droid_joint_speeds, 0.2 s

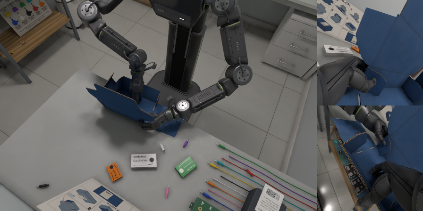R joints 74 23 -105 106 46 -66 72, 429 7 824, -21 -10 -97, 88 40 -23, 71, tips 13 -3 104, 18 80 105, 4 83 105, -11 82 102, -23 81 89. L joints 30 42 -56 85 130 -8 -5, 565 104 851, 13 -93 -34, -99 -14 0, 13, tips 15 -32 101, 18 -58 105, 3 -57 104, -11 -57 102, -23 -58 92. Torso joints 736. Base. Camera 921 376 1740, -44 -23 -86, -51 86 3

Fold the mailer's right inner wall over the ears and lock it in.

[0.00, 0.00, 0.00, 0.00, 0.00, 0.00, 0.00, 0.03, 0.000, 0.000, 0.000, 0.000, 0.000, 0.000, 0.000, -0.005, 0.000, 0.000, 0.000, 0.000, 0.000, 0.000, 0.000, -0.08, 0.06, 0.08, 0.06, 0.01, -0.03, -0.02, 0.56, -0.006, 0.055, 0.006, -0.004, -0.028, 0.001, 0.002, -0.028, 0.006, 0.000, -0.015, 0.002, 0.000, -0.016, 0.000, 0.000, 0.000, 0.000, 0.00]
